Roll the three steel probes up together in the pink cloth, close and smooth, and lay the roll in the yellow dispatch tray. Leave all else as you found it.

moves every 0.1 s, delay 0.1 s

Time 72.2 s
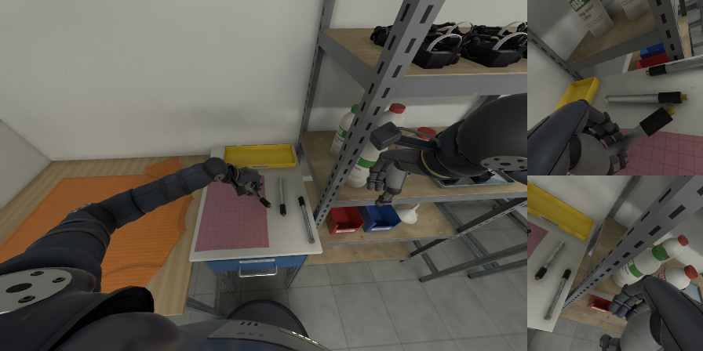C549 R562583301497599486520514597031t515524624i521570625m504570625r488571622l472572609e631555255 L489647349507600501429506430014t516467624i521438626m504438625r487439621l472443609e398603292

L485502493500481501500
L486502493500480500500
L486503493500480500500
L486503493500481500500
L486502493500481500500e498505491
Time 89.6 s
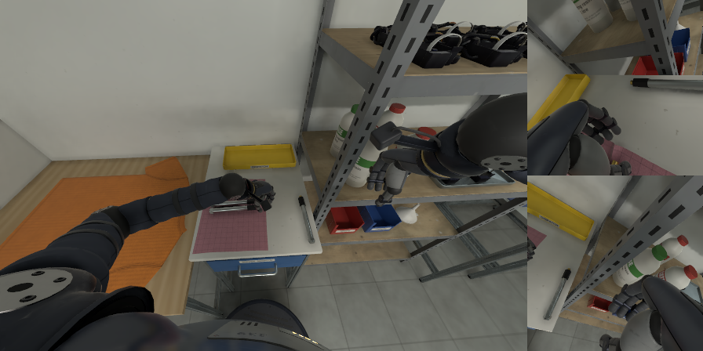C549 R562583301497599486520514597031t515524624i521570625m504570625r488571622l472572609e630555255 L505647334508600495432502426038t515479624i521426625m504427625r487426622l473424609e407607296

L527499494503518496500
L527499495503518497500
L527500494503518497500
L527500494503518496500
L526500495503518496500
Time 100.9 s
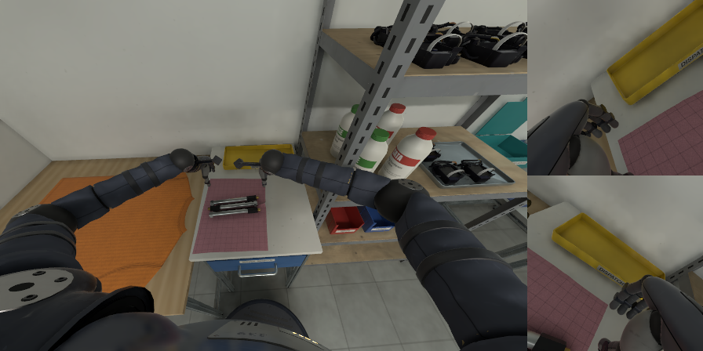C549 R503641358496600499498501600041t515519624i521575625m504575626r488575622l472577609e577583295 L445646369505600500502499400065t515493624i521413626m504413625r487414622l473411609e385592287

R523489453498500498500 L523497472499498500500e500502499
R523488453498500498500 L526500468499498501500e503505500
R523488453498500498500 L526501469500497501500e505509500
R523488453497500498500 L526502468
R523488454496500499500 L526501468499498500500
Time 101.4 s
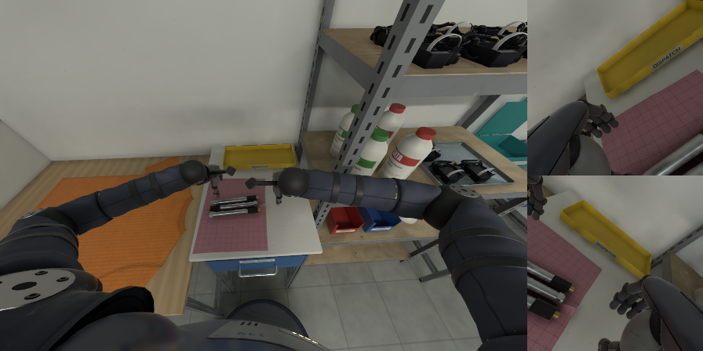C549 R516635333499600497498503600041t515519624i521575625m504575626r488575622l472577609e595580288 L458645352505600500507499400065t515493624i521413626m504413625r487414622l473411609e387595286

R522488454496500499500 L526500469499498500500
R522488454496500499500 L526501469499498500500
R523488454496500500500 L523504472499498500500
R522489457496500500500 L519509478499498500500
R513493473 L511516486
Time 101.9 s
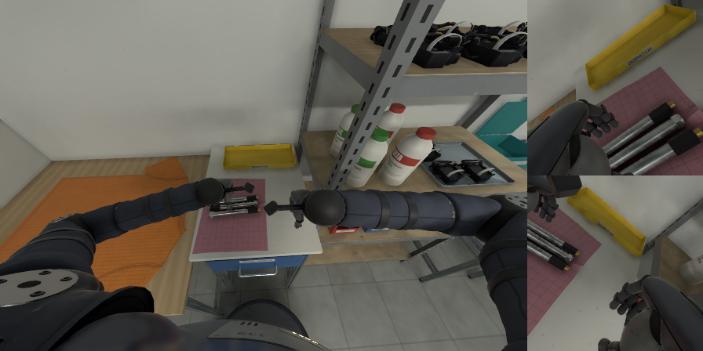C549 R528628308500600491498509600041t515519624i521575625m504575626r488575622l472577609e609576279 L471647337505600499511498401065t515493624i521413626m504413625r487414622l473411609e394604287

R504498491 L504521494
L500521500
L499517503e501502499
L500511504
L500507505
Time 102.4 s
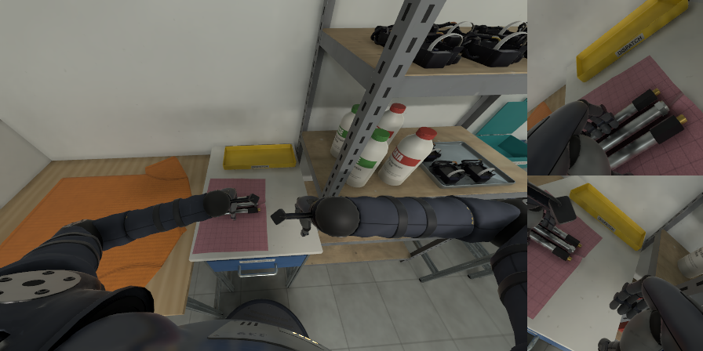C549 R529627305500600490498510599041t515519624i521575625m504575626r488575622l472577609e611576278 L472657336505600498511498401065t515493624i521413626m504414625r487414622l473411609e395606285

L500505506
L499504507
hold
L499502502500500500500
hold
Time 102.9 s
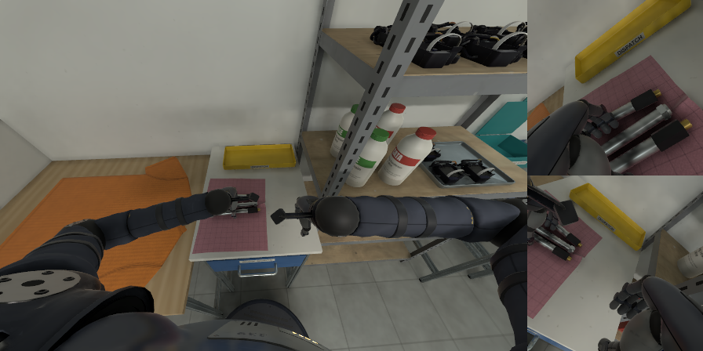C549 R529627305500600490498510599041t515519624i521575625m504575626r488575622l472577609e610576279 L472658339505600499511499401065t515493624i521413626m504414625r487414622l473411609e396607286

Lm500499500
Lt500496500i500504500m500504500r500504500l500502500
L499502498t500489500i500510500m500505500r500505500l500510500
L500502497i500506500m500505500r500505500
L500501497t500496500i500505500m500505500r500505500l500502499
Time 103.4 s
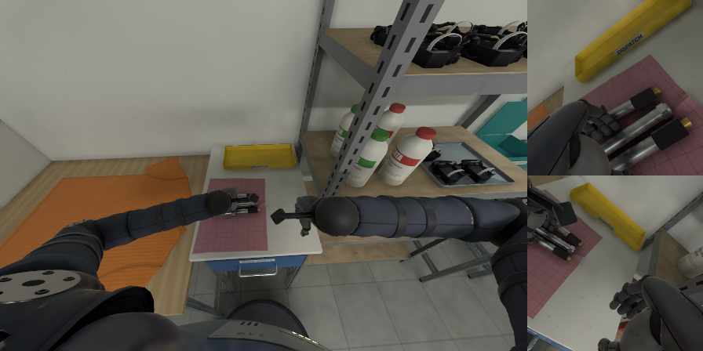C549 R529627305500600490498510599041t515519624i521575625m504575626r488575622l472577609e611576278 L472658338505600499511498401050t515485625i521421626m504418625r487418622l473421610e396607285

L501501497t500498500i500503500m500505500r500505500l500501500
Li500502500m500501500l500501500
L500500499t500497500i500502500
Li500502500m500500499
Lt500498500m500501500
Lt500501500i500500499m500502500
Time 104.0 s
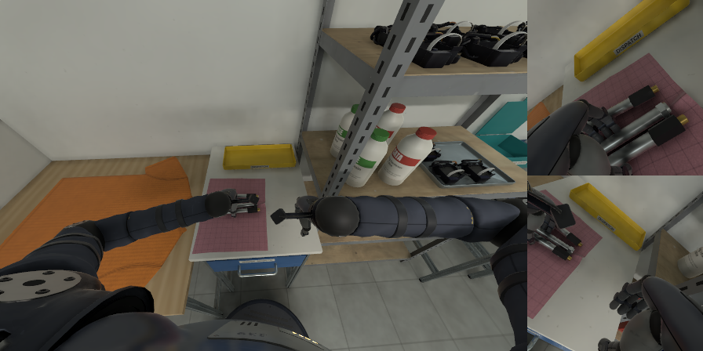C549 R529627305500600490498510599041t515519624i521575625m504575626r488575622l472577609e610576278 L472659337505600499511498401044t515482625i521424626m504422625r487423622l473422609e396607285

hold
hold
Li500500501
Li500500501
hold
hold
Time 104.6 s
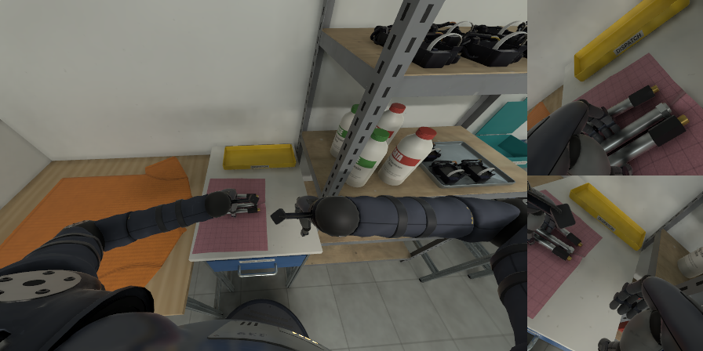C549 R529627305500600490498510599041t515519624i521575625m504575626r488575622l472577609e610576279 L472659337505600499511498401044t515483625i521424626m504423625r487423622l473422609e396607285

Lt500504500i500496500m500497500r500497500l500496500
hold
Lt500503500
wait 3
L500497499
L500492499
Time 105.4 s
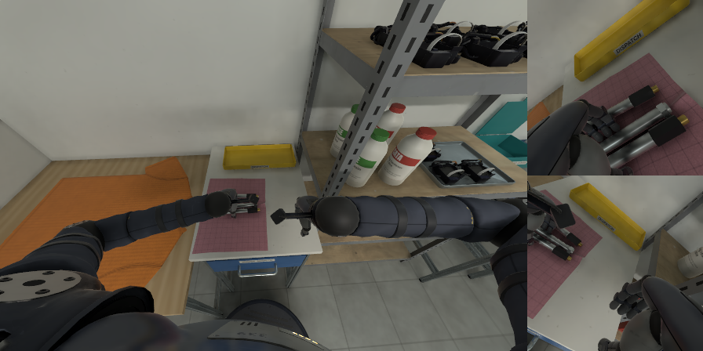C549 R529627305500600490498510599041t515519624i521575625m504575626r488575622l472577609e610576279 L472659337505600499511498401051t515486625i521420626m504420625r487420622l473418609e395607285

L500487500
L500484501
L500487500
L501494500
hold
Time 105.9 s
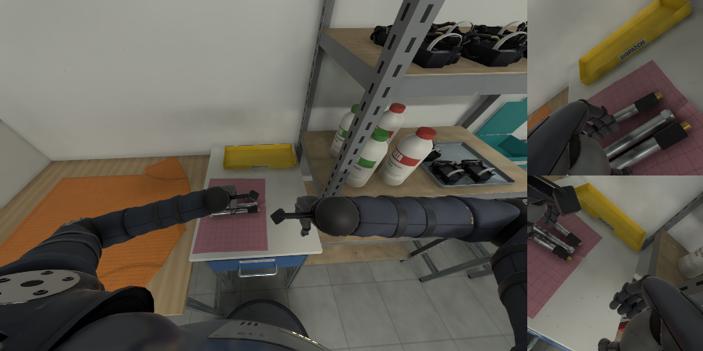C549 R529627305500600490498510599041t515519624i521575625m504575626r488575622l472577609e610576279 L472652337505600499511498401051t515486625i521420626m504420625r487420622l473418609e395606286

L500500500
hold
L499497504501500500500t500494500i500505500m500505500r500505500l500504500
L499492513502501500500
L499492520505503501500i500505500m500505500r500505500l500504500
L499498522509505501500t500497499m500501500l500503500
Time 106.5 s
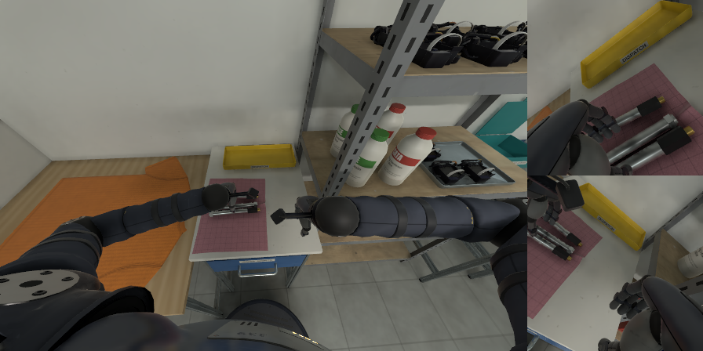C549 R529627305500600490498510599041t515519624i521575625m504575626r488575622l472577609e610576279 L471650341504600501510501401042t515481625i521424626m504425625r487425622l473421609e395605288

L499504522512506501500t500497499i500502499
L498506521513506500500t500498500i500502500m500501500e496498497
L499504516510505500500i500502500m500501500
L499502508
Lt500501500i500499500
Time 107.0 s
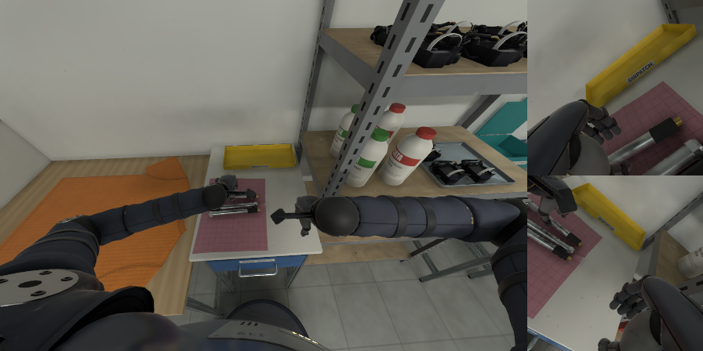C549 R529627305500600490498510599041t515519624i521575625m504575626r488575622l472577609e611576279 L471651352504598519500519402036t515478624i521428625m504426625r487426622l473424609e394604287

L500500500501500500500
hold
Lt500501500
L500503500t500495500i500505500m500505500r500505500l500504500
L500508500t500495500
